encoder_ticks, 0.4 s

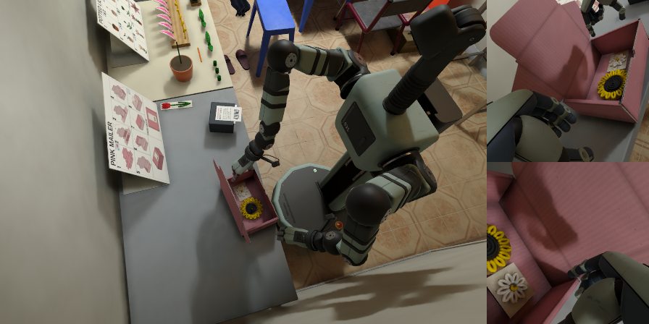R joints 121 3 30 112 21 25 -10, 495 -49 108, 1 -1 -100, 95 30 1, 47, tips 12 0 102, 12 83 106, 5 37 63, -8 34 55. L joints 128 6 -33 133 -62 19 -61, 405 225 143, 3 -14 -99, -87 48 -9, 32, tips 13 -17 105, 17 -62 105, 3 -61 106, -10 -62 102. Torso joints 778. Base. Camera 651 337 1161, -16 -38 -91, -96 29 4
3429,2077,2389,3326,2292,2337,1938,47,12,0,102,12,83,106,5,37,63,-8,34,55,3503,2116,1668,3557,1344,2265,1353,32,13,-17,105,17,-62,105,3,-61,106,-10,-62,102,778,0,0,2048

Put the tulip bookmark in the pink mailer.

3469,2279,2223,3375,2043,2274,1549,33,12,9,91,13,72,94,5,37,62,-8,34,55,3502,2117,1668,3557,1344,2266,1353,32,13,-17,105,17,-62,105,3,-62,105,-10,-62,102,778,0,0,2048
